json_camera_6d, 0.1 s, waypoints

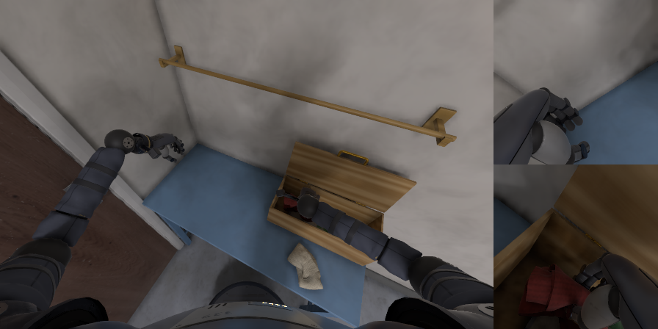R 235 171 817, 1 60 80, 45 -72 53, 13, tips 14 33 124, 21 61 125, 4 61 125, -13 57 122, -28 57 109. L -273 -35 734, 14 54 83, -45 78 -43, 24, tips 15 -27 124, 21 -66 125, 4 -66 126, -13 -66 122, -28 -69 109. Base. Head 0 52. Camera 836, 0 -61 -79
{"right": {"position": [0.235, 0.171, 0.817], "rotation": [-0.891, -0.361, 0.277, 0.455, -0.716, 0.529], "gripper": 0.013, "thumb": [0.014, 0.033, 0.124], "index": [0.021, 0.061, 0.125], "middle": [0.004, 0.061, 0.125], "ring": [-0.013, 0.057, 0.122], "little": [-0.028, 0.057, 0.109]}, "left": {"position": [-0.273, -0.035, 0.734], "rotation": [0.881, 0.317, -0.351, -0.453, 0.780, -0.432], "gripper": 0.024, "thumb": [0.015, -0.027, 0.124], "index": [0.021, -0.066, 0.125], "middle": [0.004, -0.066, 0.126], "ring": [-0.013, -0.066, 0.122], "little": [-0.028, -0.069, 0.109]}, "base": [0.000, 0.000, 0.000], "head": [0.000, 0.909]}

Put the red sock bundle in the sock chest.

{"right": {"position": [0.235, 0.174, 0.821], "rotation": [-0.890, -0.361, 0.277, 0.456, -0.716, 0.529], "gripper": 0.000, "thumb": [0.016, 0.045, 0.120], "index": [0.021, 0.053, 0.123], "middle": [0.004, 0.058, 0.124], "ring": [-0.013, 0.056, 0.122], "little": [-0.028, 0.058, 0.109]}, "left": {"position": [-0.273, -0.034, 0.734], "rotation": [0.881, 0.317, -0.351, -0.453, 0.780, -0.432], "gripper": 0.024, "thumb": [0.015, -0.026, 0.125], "index": [0.021, -0.067, 0.126], "middle": [0.004, -0.067, 0.126], "ring": [-0.013, -0.066, 0.122], "little": [-0.028, -0.069, 0.110]}, "base": [0.000, 0.000, 0.001], "head": [0.000, 0.909]}
